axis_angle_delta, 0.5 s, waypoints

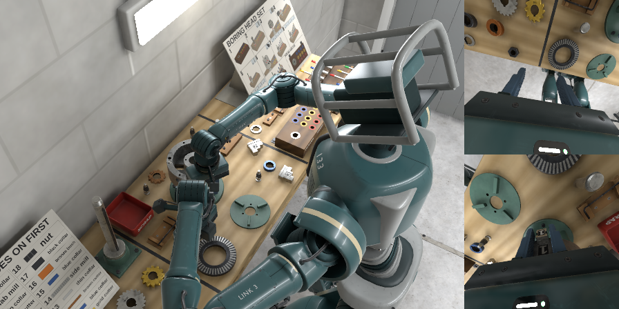R 427 58 91, 0 0 -100, 50 87 0, 30. L 312 269 201, 0 0 -100, 3 -100 0, 63. Base. Camera -70 725 1219, 35 -55 -76, -85 -53 0

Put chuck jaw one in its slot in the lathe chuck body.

right position: -1.6 0.9 0.1; rotation: -0.44 -0.90 -0.02 5.7
left position: 0.0 0.0 0.0
base: 0.0 0.0 0.0
